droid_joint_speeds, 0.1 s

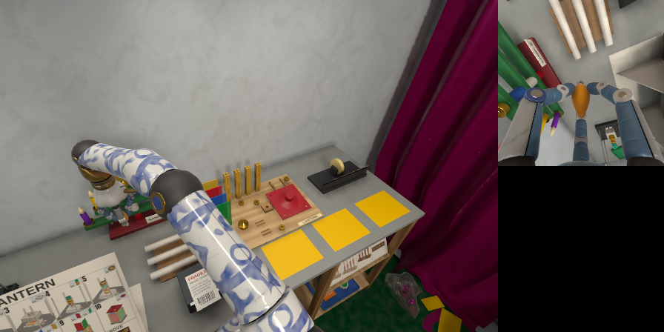R joints -14 61 25 46 -22 77 -95, 635 253 229, 0 0 -100, -61 79 0, 22, tips 0 -19 146, 16 9 146, -17 10 146. Torso joints 581. Base. Camera 16 113 858, 68 -34 -65, -45 -89 0

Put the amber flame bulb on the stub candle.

[-0.01, 0.01, 0.00, -0.02, 0.00, 0.01, 0.00, 0.95, 0.000, 0.000, 0.000, 0.000, 0.000, 0.000, 0.000, 0.000, 0.000, 0.000, 0.000, 0.023, 0.00]
